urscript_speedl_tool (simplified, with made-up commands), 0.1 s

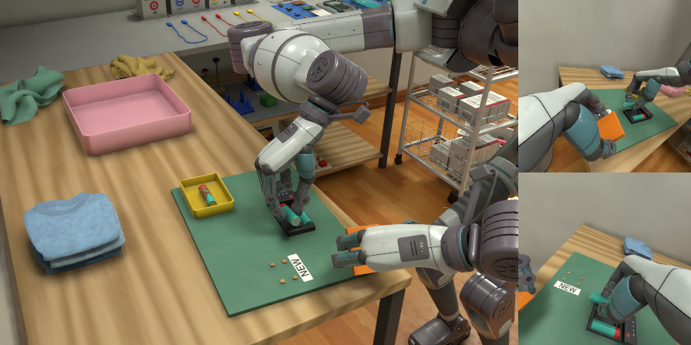R 49 603 799, 8 98 -16, -95 3 -30, 3, tips 21 42 153, 24 74 155, 9 55 80. L 173 593 678, -17 69 71, 98 1 22, 51, tips 22 -20 153, 29 -91 155, 7 -92 155. Base. Camera 667, -1 55 84, 100 1 0

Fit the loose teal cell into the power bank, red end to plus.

right: speedl(in_tool([-0.040, -0.014, -0.003, 0.02, 0.07, 0.04]), a=5)
right: rq_move(254)
right: set_thumb([0.014, 0.010, 0.000])
right: set_index([0.000, 0.000, 0.000])
right: set_middle([0.000, 0.010, -0.008])
left: speedl(in_tool([0.000, 0.000, 0.000, 0.00, 0.00, 0.00]), a=5)
left: rq_move(177)
left: set_thumb([0.000, 0.000, 0.000])
left: set_index([0.000, 0.000, 0.000])
left: set_middle([0.000, 0.000, 0.000])
set_base([0.000, 0.000, 0.00])
